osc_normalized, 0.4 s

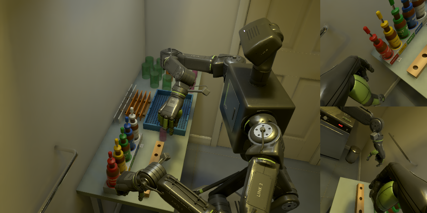R 331 52 267, 4 22 -97, 56 80 21, 0, tips 21 44 86, 17 51 125, 6 44 75, -10 40 66, -23 39 59. L 482 255 164, -1 0 -100, -83 56 1, 41, tips 15 -8 125, 15 -85 125, 6 -43 75, -10 -41 66, -21 -39 59. Base. Camera 410 800 1021, -3 -77 -64, -100 2 2

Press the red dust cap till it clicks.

[0.000, 0.000, 0.000, 0.000, 0.000, 0.000, -0.44, -0.035, -0.336, 0.151, -0.004, 0.243, -0.026, 0.000, 0.000, 0.000, 0.000, 0.000, 0.000, 0.006, 0.000, 0.000, 0.000, 0.000, 0.000, 0.000, 0.000, 0.000, 0.14, 0.000, 0.000, 0.000, 0.000, 0.000, 0.000, 0.000, 0.000, 0.000, 0.000, 0.000, 0.000, 0.000, 0.000, 0.000, 0.000, 0.000, 0.000]
